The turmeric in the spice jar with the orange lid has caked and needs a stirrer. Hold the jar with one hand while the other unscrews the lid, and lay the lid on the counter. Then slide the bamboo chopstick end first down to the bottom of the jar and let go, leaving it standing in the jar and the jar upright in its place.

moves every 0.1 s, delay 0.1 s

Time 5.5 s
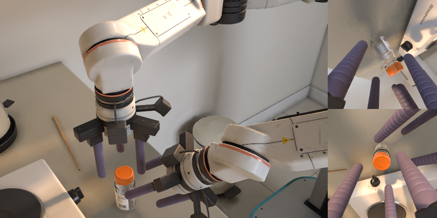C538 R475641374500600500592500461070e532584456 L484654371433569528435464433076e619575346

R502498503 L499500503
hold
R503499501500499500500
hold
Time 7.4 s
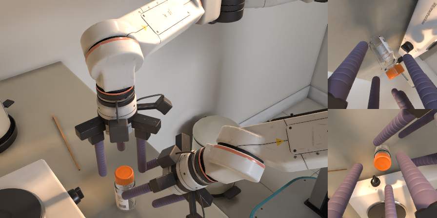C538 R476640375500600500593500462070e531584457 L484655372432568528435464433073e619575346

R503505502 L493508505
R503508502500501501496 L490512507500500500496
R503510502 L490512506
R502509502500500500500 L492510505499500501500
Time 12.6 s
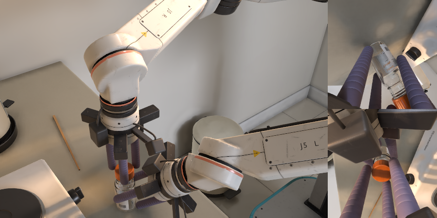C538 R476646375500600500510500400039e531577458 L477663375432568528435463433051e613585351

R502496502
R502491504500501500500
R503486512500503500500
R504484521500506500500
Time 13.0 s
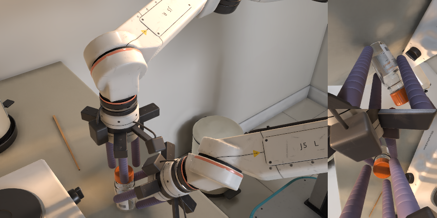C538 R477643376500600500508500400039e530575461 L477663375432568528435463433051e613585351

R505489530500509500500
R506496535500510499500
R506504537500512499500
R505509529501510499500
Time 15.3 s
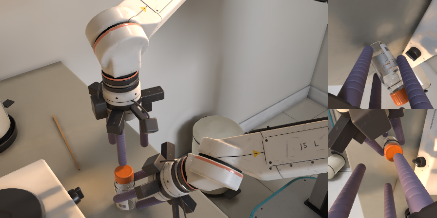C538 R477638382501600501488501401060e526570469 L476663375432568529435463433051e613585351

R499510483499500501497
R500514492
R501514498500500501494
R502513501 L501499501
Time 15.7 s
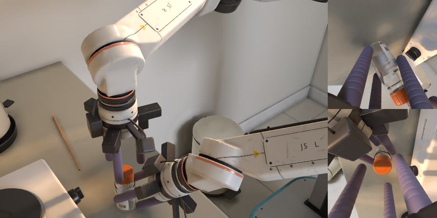C538 R476643375500600500488500401054e532576457 L477663375432568529435463433051e613585351

R502511502
R501507502
R502504502
R502502501
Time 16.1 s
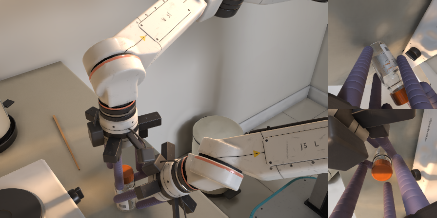C538 R476648375500600500488500401054e532579457 L477663375432568528435463433051e613585351

hold
hold
R502499502500500500471
hold
R503498502
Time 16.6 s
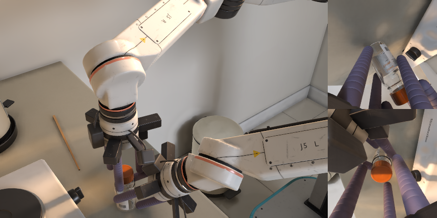C538 R476648375500600500488500401054e532579456 L477663375432568528435463433051e613585351

hold
R502498502
hold
hold
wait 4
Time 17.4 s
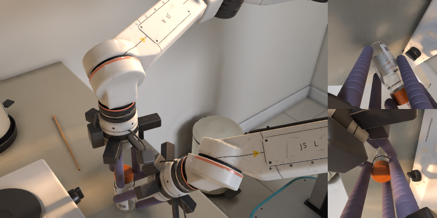C538 R476648375500600500488500401038e532579457 L476663375432568528435463433051e613585351

hold
hold
hold
hold
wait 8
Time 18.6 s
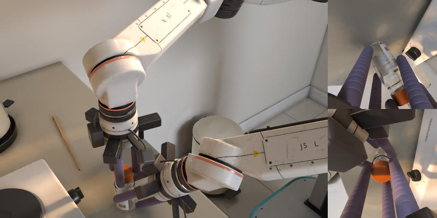C538 R476648375500600500488500401038e532579456 L476663375432568528435463433051e613585351

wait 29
R502498502
R502495502
R502492502
R503493502
hold
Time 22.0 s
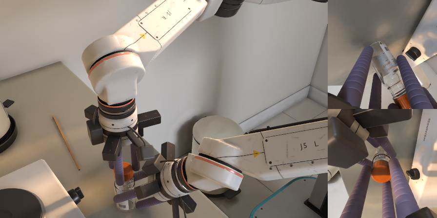C538 R476646375500600500488500401038e532578456 L476663375432568528435463433051e613585351

hold
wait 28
R502495503
R503491505500501500500
R504486512499503500500
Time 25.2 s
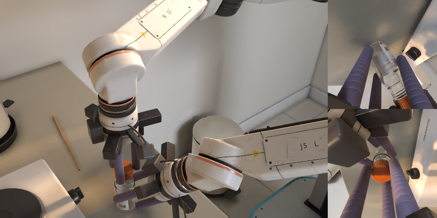C538 R476645375500600500488500401038e532577457 L476663375432568528435463433051e613585351

R505484521499505500500
R505489529500507500500
R506496534500508500500e486486533
R506504536500509499500e488489535
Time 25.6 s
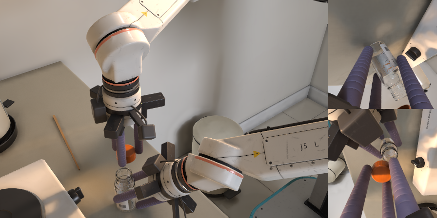C538 R477640383499600500481499402038e526571470 L477663375432568528435463433051e613585351

R507514538500511499500
R506525536501512499500
R505534529501512499500
R504540521500511500500
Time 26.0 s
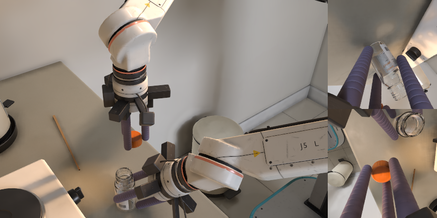C538 R480648400500600500463500407038e519570491 L477663375432568528435463433051e613585351

R503542513500509500500
R503539508500507500500
R503530504500505500500
R502518501
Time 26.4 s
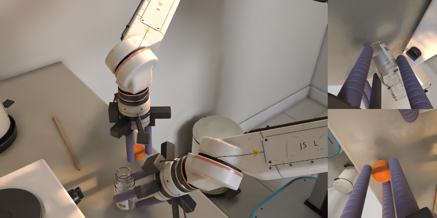C538 R480665406500600500452500412038e518576494 L476663375432568528435463433051e613585351

R501509500
R501504500500500501516
hold
hold
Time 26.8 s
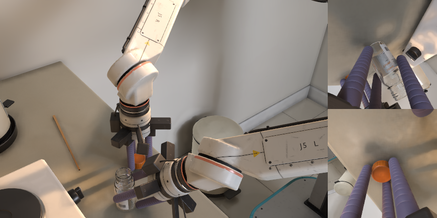C538 R480670406500600500450500413038e517579494 L476663375432568528435463433051e613585351

R502500500
hold
hold
hold
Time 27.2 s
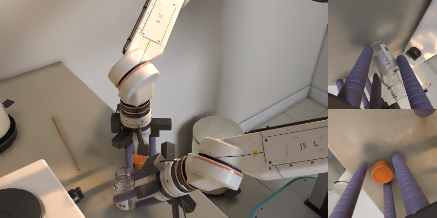C538 R481671406500600500450500413054e517579494 L476663375432568529435463433051e613585351

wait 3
R500498499
hold
hold
R502493500
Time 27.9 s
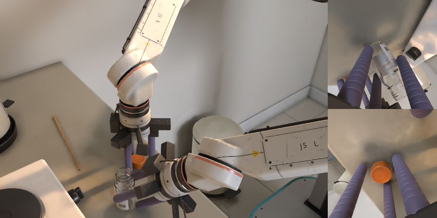C538 R480670406500600500450500413054e517579493 L476663375432568529435463433051e613585351

R500486501
R493476503499503502500
R484471507498507504500
R470472513496510505500
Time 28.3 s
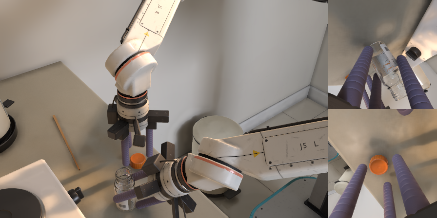C538 R478663406498600499448498415054e517576495 L476663375432568529435463433051e613585351

R459478517495512507503
R451485520494513508500
R448491520494514508500
R447496520493514507500
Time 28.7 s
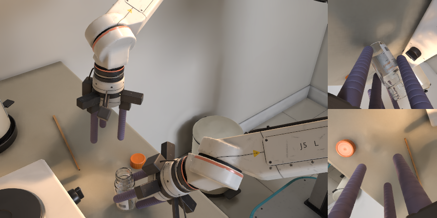C538 R458655414487599492433485427057e517574502 L476663375432568528435463433051e613585351

R447500519492514508500
R447506518492514508500
R450511515492513507500
R458518510493510506503
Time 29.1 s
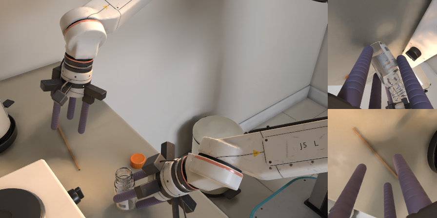C538 R434657423474596486422471445057e516579505 L476663375432568528435463433051e613585351

R468522504495508505500
R481518500497505504500
R493511498
R500504499 L502499500
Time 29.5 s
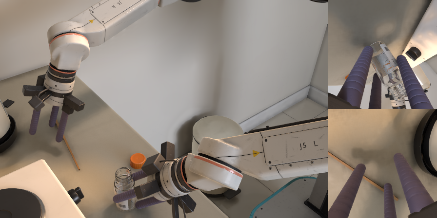C538 R421665425468593483418463456060e516587500 L476663375432568529435463433051e613585351

R502500500
R502499500
hold
hold
hold
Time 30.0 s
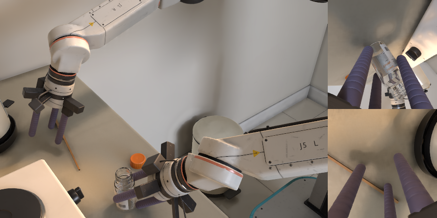C538 R421666425467593482419463456060e516588500 L476663375432568528435463433051e613585351

hold
R503498500
hold
R502498500
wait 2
R503500500
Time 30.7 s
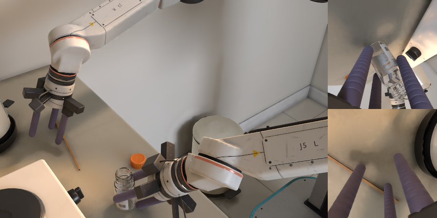C538 R421666425467593482419463456060e516588500 L476663375432568528435463433051e613585351

R504502501
R505504503499500500500
R507505503499499500500
R512504504500496500500
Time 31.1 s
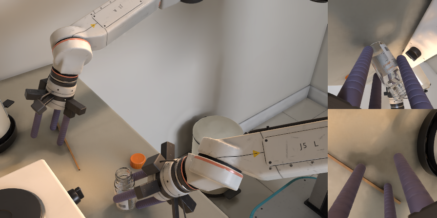C538 R422668425467593482419462456060e516588501 L476663375432568529435463433051e613585351

R516502507500492500500
R521500510500487500500
R525499512500483500500
R526500514500481499500
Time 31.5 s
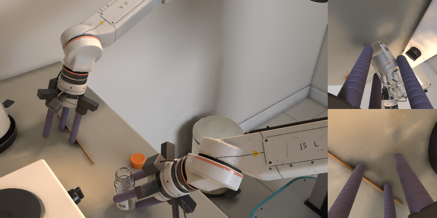C538 R429669428469592477427462444060e515587511 L476663375432568528435463433051e613585351

R525500516501480499500
R524500518501480499500
R523500520500480499500
R521500521500480499500
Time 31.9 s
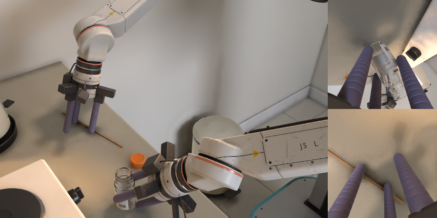C538 R439669435478592469447462424060e517587526 L476663375432568529435463433051e613585351

R519500522501481499500
R517499523500481499500
R515499522500482499500
R511500518501486500500
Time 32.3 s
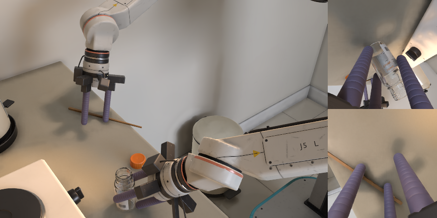C538 R447669445488592464471462412060e520587537 L476663375432568528435463433051e613585351

R507499510500491500500
R504497504
R501495500
R500490497501500500500
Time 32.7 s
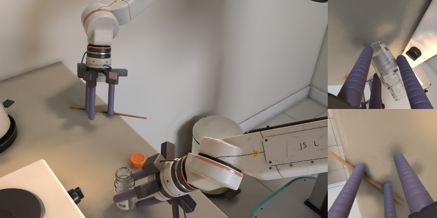C538 R449668449492592463481462410060e522587542 L476663375432568528435463433051e613585351

R501487496501500500497
R504490498
R507494500502500500492
R517497503507500499500
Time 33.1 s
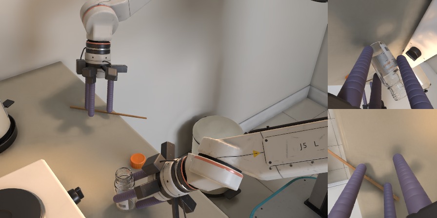C538 R450665448493593465481464409051e522586542 L476663375432568529435463433051e613585351

R529498504511500497490e499495496
R540499505515500497500
R545502506517501496492
R543502506517501496500
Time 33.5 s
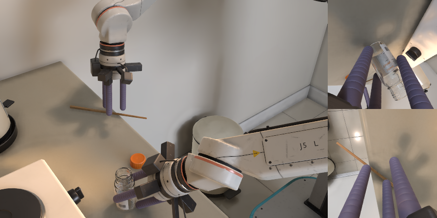C538 R465665450497599484479484404033e522582541 L476663375432568528435463433051e613585351

R537503506515500497497
R525502504510500498500
R513502502505500498500
R505501501502500499500
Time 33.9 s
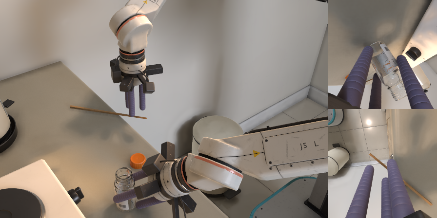C538 R476666452500600499479499402030e521579538 L476663375432568528435463433051e613585351

hold
hold
R502502500500500500495
R503506499500500500491
R503510499
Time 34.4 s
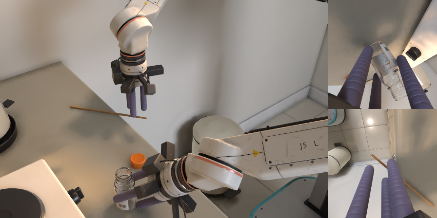C538 R477668452500600500479500402030e521579537 L476663375432568528435463433051e613585351

R502512500501500500495
R502510500
R502506500500501501480
hold
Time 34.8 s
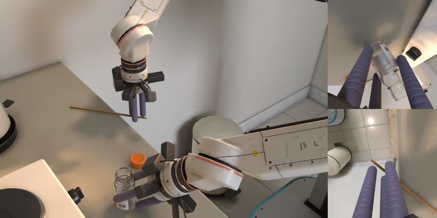C538 R477672452501600501479501402020e520581536 L476663375432568528435463433051e613585351

hold
hold
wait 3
R500499500
hold
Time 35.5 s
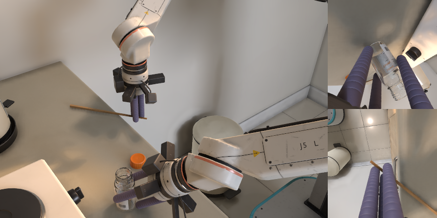C538 R477673452500600500478500403009e520581536 L476663375432568528435463433051e613585351

hold
hold
R502495500
R502490499
R501483496498501500500
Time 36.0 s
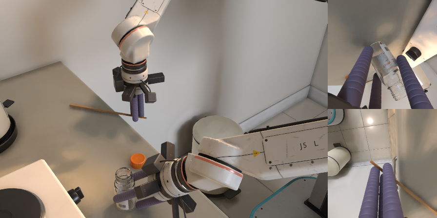C538 R477672452500600500478500403009e520580536 L476663375432568528435463433051e613585351

R501477491495504499500
R502472482491508498500
R502469474487512497500
R502465467483515496500
